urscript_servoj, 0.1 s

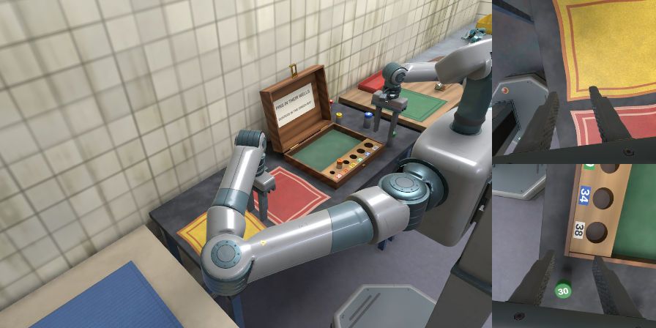R joints 78 71 -72 133 92 -97 -28, 426 -354 106, 0 1 -100, 100 0 0, 56. L joints 88 73 -74 130 99 -101 -32, 430 378 162, 0 -1 -100, 100 0 0, 46. Torso joints 672. Base. Camera -148 863 933, 62 -49 -61, -67 -74 -8
servoj([1.3547, 1.2411, -1.2520, 2.3287, 1.6022, -1.6932, -0.4886]) # right
rq_move(143) # right
servoj([1.5424, 1.2781, -1.2941, 2.2697, 1.7318, -1.7611, -0.5654]) # left
rq_move(163) # left
set_torso([0.672])
set_base([0.000, 0.000, 0.0000])

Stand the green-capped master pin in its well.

servoj([1.3299, 1.3822, -1.2359, 2.2856, 1.6030, -1.6718, -0.6692]) # right
servoj([1.5423, 1.2770, -1.2946, 2.2689, 1.7309, -1.7621, -0.5652]) # left
set_base([0.000, 0.000, -0.0003])
